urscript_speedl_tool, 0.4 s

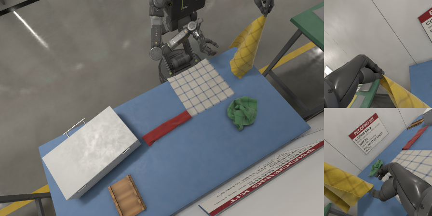R 296 1002 826, 91 24 -33, -34 0 -94, 38, tips 15 20 124, 23 74 125, 6 73 125, -10 40 66, -21 39 59. L 479 702 791, 46 82 -34, -66 57 49, 0, tips 17 -44 125, 27 -49 125, 6 -46 125, -10 -43 56, -22 -42 51. Base. Camera 2019, -6 92 38, 100 6 0

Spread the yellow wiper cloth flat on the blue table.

speedl(in_tool([0.002, -0.002, -0.002, 0.00, 0.00, 0.00]), a=5) # right
rq_move(153) # right
set_thumb([0.000, 0.000, 0.000]) # right
set_index([0.000, 0.000, 0.000]) # right
set_middle([0.000, 0.000, 0.000]) # right
set_ring([0.000, 0.000, 0.000]) # right
set_little([0.000, 0.000, 0.000]) # right
speedl(in_tool([0.000, 0.000, 0.000, 0.00, 0.00, 0.00]), a=5) # left
rq_move(255) # left
set_thumb([0.000, 0.000, 0.000]) # left
set_index([0.000, 0.000, 0.000]) # left
set_middle([0.000, 0.000, 0.000]) # left
set_ring([0.000, 0.000, 0.000]) # left
set_little([0.000, 0.000, 0.000]) # left
set_base([0.000, 0.000, 0.000])
